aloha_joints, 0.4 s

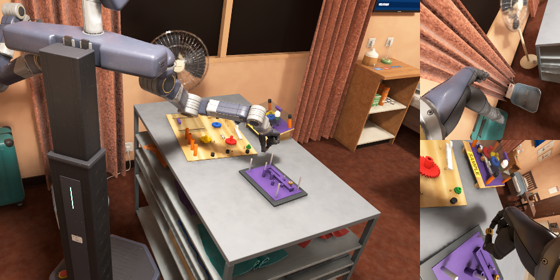R joints 19 52 78 85 -15 -78 -89, 357 -625 95, -7 -25 -97, 96 -26 0, 5, tips 18 32 107, 18 61 108, 7 44 67, -10 42 60, -21 41 54. L joints 93 67 -43 99 75 -100 -10, 367 495 325, 0 0 -100, -100 0 0, 96, tips 15 12 123, 21 -106 124, 4 -106 125, -13 -107 122, -28 -104 102. Torso joints 660. Base. Camera -1013 -669 924, 84 19 -52, 28 -96 10
[1.620, 1.168, -0.753, 1.735, 1.305, -1.751, -0.168, 1.00, 0.015, 0.012, 0.123, 0.021, -0.106, 0.124, 0.004, -0.106, 0.125, -0.013, -0.107, 0.122, -0.028, -0.104, 0.102, 0.325, 0.910, 1.362, 1.483, -0.269, -1.369, -1.546, 0.05, 0.018, 0.032, 0.107, 0.018, 0.061, 0.108, 0.007, 0.044, 0.067, -0.010, 0.042, 0.060, -0.021, 0.041, 0.054, 0.660, 0.000, 0.000, 0.000]

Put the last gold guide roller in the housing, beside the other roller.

[1.620, 1.168, -0.753, 1.734, 1.305, -1.752, -0.167, 1.00, 0.015, 0.012, 0.123, 0.021, -0.106, 0.124, 0.004, -0.106, 0.125, -0.013, -0.107, 0.122, -0.028, -0.104, 0.102, 0.551, 0.963, 1.357, 1.328, -0.356, -1.204, -1.440, 0.00, 0.018, 0.035, 0.105, 0.019, 0.057, 0.107, 0.007, 0.044, 0.068, -0.010, 0.042, 0.060, -0.021, 0.040, 0.054, 0.660, 0.000, 0.000, 0.000]
